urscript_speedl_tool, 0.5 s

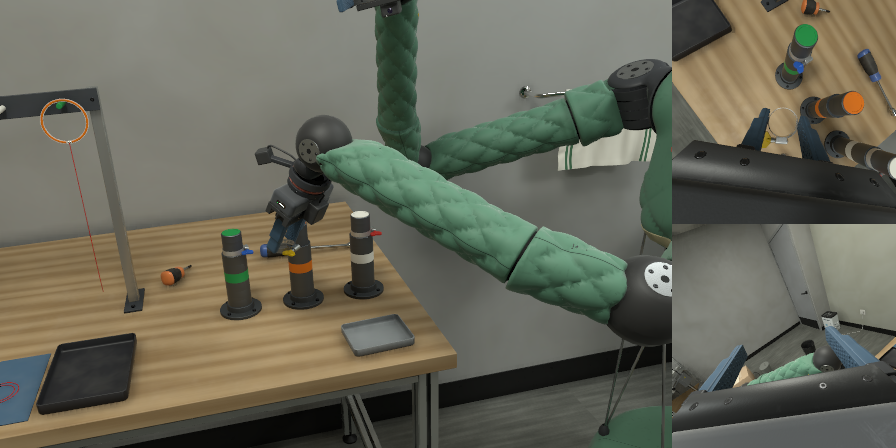R 64 42 1083, -23 7 -97, -95 19 24, 110. L -118 428 1006, -41 87 28, 57 0 82, 40. Camera 609, -2 37 93, 100 6 0

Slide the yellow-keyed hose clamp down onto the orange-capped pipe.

speedl(in_tool([0.000, 0.000, 0.000, 0.00, 0.00, 0.00]), a=5) # right
rq_move(0) # right
speedl(in_tool([0.047, 0.050, -0.032, 0.34, 0.00, -0.61]), a=5) # left
rq_move(172) # left
